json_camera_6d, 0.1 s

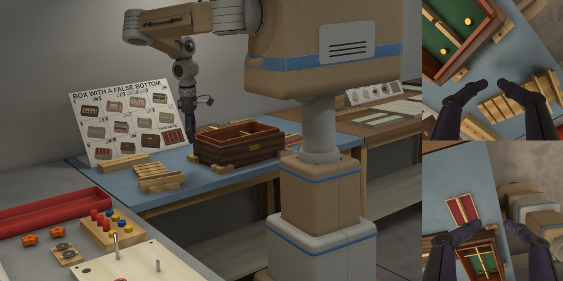R 397 -214 1805, 7 96 27, 30 24 -92, 34, tips 0 -25 146, 0 25 147. L -66 -10 1683, 8 95 30, -13 31 -94, 14, tips 0 15 146, 0 -15 146. Base. Camera 1381, -7 -96 -27
{"right": {"position": [0.397, -0.214, 1.805], "rotation": [0.951, -0.146, 0.273, 0.302, 0.241, -0.923], "gripper": 0.034, "thumb": [0.000, -0.025, 0.146], "index": [0.000, 0.025, 0.147]}, "left": {"position": [-0.066, -0.010, 1.683], "rotation": [0.988, -0.031, -0.151, -0.135, 0.309, -0.942], "gripper": 0.014, "thumb": [0.000, 0.015, 0.146], "index": [0.000, -0.015, 0.146]}, "base": [0.000, 0.000, 0.000]}

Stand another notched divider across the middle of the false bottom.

{"right": {"position": [0.397, -0.214, 1.804], "rotation": [0.951, -0.147, 0.273, 0.302, 0.241, -0.922], "gripper": 0.034, "thumb": [0.000, -0.026, 0.147], "index": [0.000, 0.026, 0.147]}, "left": {"position": [-0.093, 0.015, 1.652], "rotation": [0.997, -0.078, -0.009, 0.014, 0.291, -0.957], "gripper": 0.014, "thumb": [0.000, 0.015, 0.146], "index": [0.000, -0.014, 0.146]}, "base": [0.000, 0.000, 0.000]}
